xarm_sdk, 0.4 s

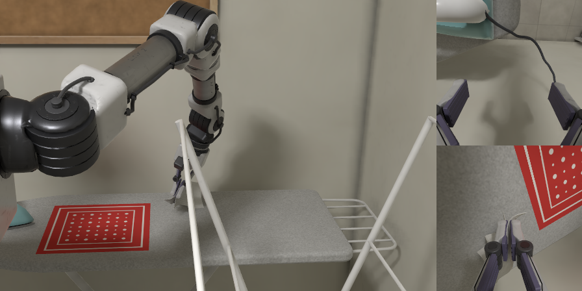R 600 -432 965, 12 32 -94, 32 88 35, 2. L 680 247 1060, 0 0 -100, 0 100 0, 96. Camera -758 -399 1568, 94 -9 -33, -9 -100 2
right.set_servo_cartesian([599.9, -432.4, 964.6, 159.8, 0.2, 160.0])
right.set_gripper_position(20)
left.set_servo_cartesian([679.9, 247.5, 1060.3, 179.9, 0.0, -180.0])
left.set_gripper_position(850)

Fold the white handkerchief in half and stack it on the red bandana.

right.set_servo_cartesian([581.1, -414.2, 936.9, 146.0, 0.0, 157.5])
right.set_gripper_position(0)
left.set_servo_cartesian([680.3, 247.7, 1059.9, 180.0, 0.0, -180.0])
